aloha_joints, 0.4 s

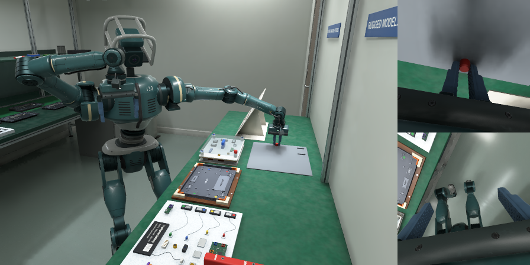R joints 130 37 -100 103 -56 97 -115, 392 -141 344, 0 0 -100, 0 -100 0, 110. L joints 37 85 -61 43 -93 72 -84, 220 801 23, -22 21 -95, -69 -72 0, 17. Torso joints 365. Base. Camera 1392 -338 616, -84 44 -32, 46 89 0
[0.649, 1.492, -1.073, 0.746, -1.625, 1.257, -1.464, 0.15, 2.265, 0.652, -1.749, 1.794, -0.982, 1.698, -2.011, 1.00, 0.365, 0.000, 0.000, 0.000]

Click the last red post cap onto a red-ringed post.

[0.597, 1.674, -1.115, 0.998, -1.493, 1.246, -1.225, 0.00, 2.266, 0.652, -1.749, 1.795, -0.982, 1.698, -2.011, 1.00, 0.365, 0.000, 0.000, 0.000]
